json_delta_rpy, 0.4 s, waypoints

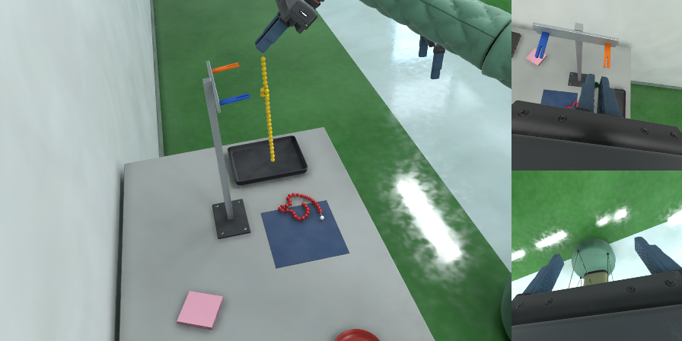R 615 -183 217, 0 0 -100, 0 -100 0, 110. L 1038 63 429, 71 8 -70, 10 -99 0, 9. Camera 1014 1005 879, 6 -77 -64, -100 0 -9

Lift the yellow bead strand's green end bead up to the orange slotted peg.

{"right": {"position": {"x": 0.0, "y": 0.2, "z": 0.0}, "rotation": {"roll": -0.1, "pitch": -0.1, "yaw": 0.0}}, "left": {"position": {"x": 0.0, "y": 0.1, "z": -0.1}, "grip": 0.05}}
